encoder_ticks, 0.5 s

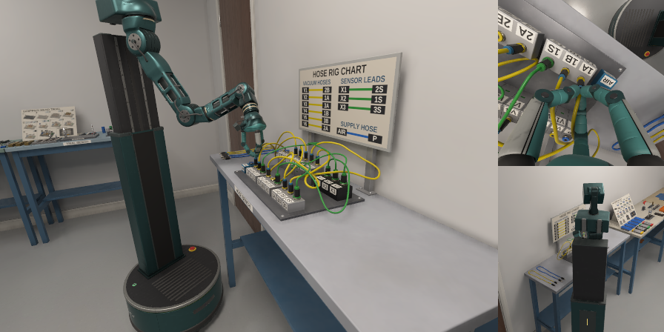R joints -24 24 91 -31 -88 -132, 532 142 977, 2 1 -100, -87 50 -1, 2, tips 0 -10 152, 7 4 151, -9 5 152. Torso joints 789. Base. Camera 1156 -603 1230, -63 71 -30, 76 65 -6
1772,2324,3083,1692,1046,543,2,0,-10,152,7,4,151,-9,5,152,789,0,0,2048

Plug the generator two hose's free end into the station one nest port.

1772,2319,3061,1692,1068,557,0,0,-2,148,-3,-2,145,3,-2,145,789,0,0,2048
